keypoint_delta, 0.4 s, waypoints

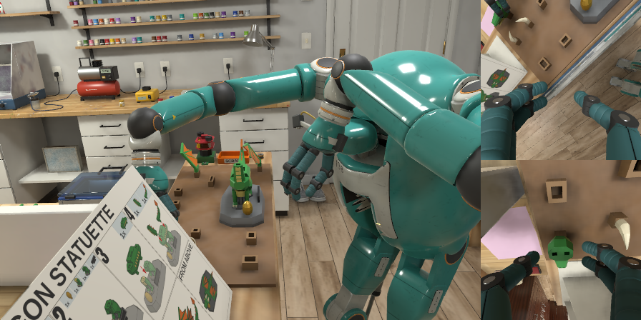R -216 426 698, -2 93 -38, 100 0 -6, 57, tips 0 -38 146, 12 36 146, -12 37 147. L 103 331 686, -37 93 -4, 73 32 61, 36, tips 0 27 145, 12 -26 147, -12 -26 147. Base. Camera 1372, -2 36 93, 100 5 0

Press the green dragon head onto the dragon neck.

R499516493513500499485500501t500508500i500492500m500492500 L500500500496498498503501503t500500500i500500500m500500500 B500500500
